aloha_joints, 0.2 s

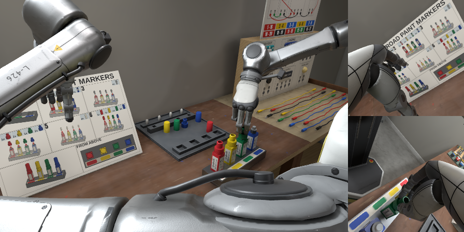R joints 93 81 -111 105 -37 61 80, 473 -264 134, 0 -1 -100, -43 90 -1, 9, tips 16 38 134, 25 63 135, 6 63 135, -11 47 60. L joints 64 61 -39 123 61 -98 65, 634 227 274, 0 0 -100, -100 0 0, 104, tips 9 10 133, 25 -112 135, 7 -113 135, -11 -113 131. Torso joints 691. Base. Camera 41 371 530, 70 -56 -44, -61 -79 3
[1.120, 1.059, -0.673, 2.153, 1.068, -1.704, 1.142, 1.00, 0.009, 0.010, 0.133, 0.025, -0.112, 0.135, 0.007, -0.113, 0.135, -0.011, -0.113, 0.131, 1.629, 1.416, -1.945, 1.837, -0.650, 1.069, 1.391, 0.09, 0.016, 0.038, 0.134, 0.025, 0.063, 0.135, 0.006, 0.063, 0.135, -0.011, 0.047, 0.060, 0.691, 0.000, 0.000, 0.000]

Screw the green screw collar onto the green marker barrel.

[1.120, 1.058, -0.675, 2.149, 1.067, -1.703, 1.140, 1.00, 0.009, 0.010, 0.133, 0.025, -0.112, 0.135, 0.007, -0.113, 0.135, -0.011, -0.113, 0.131, 1.617, 1.460, -1.947, 1.876, -0.643, 0.971, 1.475, 0.00, 0.016, 0.038, 0.134, 0.025, 0.062, 0.135, 0.006, 0.063, 0.135, -0.011, 0.046, 0.061, 0.691, 0.000, 0.000, 0.000]
